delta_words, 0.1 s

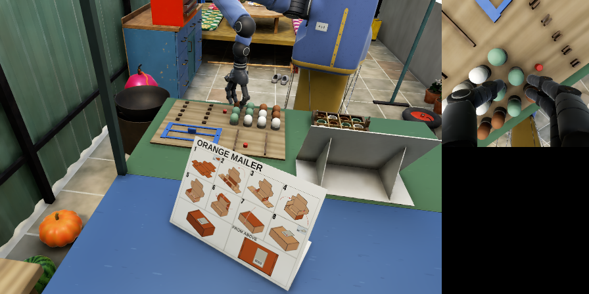R 106 691 1344, 0 100 0, -57 0 82, 43, tips 0 -34 176, 15 32 178, -15 32 178. Base. Camera 1604, 2 59 81, 100 -3 0

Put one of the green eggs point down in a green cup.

R down 17 close 1t500500500i500500500m500499500 B500500500
